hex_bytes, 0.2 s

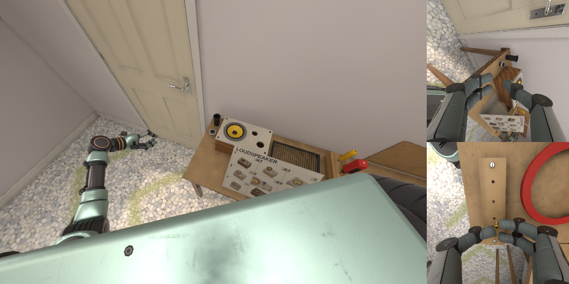R 653 843 3, 0 100 0, 33 0 94, 2, tips 0 -12 130, 12 9 131, -12 7 130. L -316 638 401, 58 61 54, 44 -79 42, 17, tips 0 17 145, 12 -16 147, -12 -17 147. Base. Camera 1670, 0 86 51, 100 0 0

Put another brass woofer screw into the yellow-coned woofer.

89C9937277DC8756EDFD28008008008008008008008008007FC8007FC800800800DEE800800800800800800800800800800800800
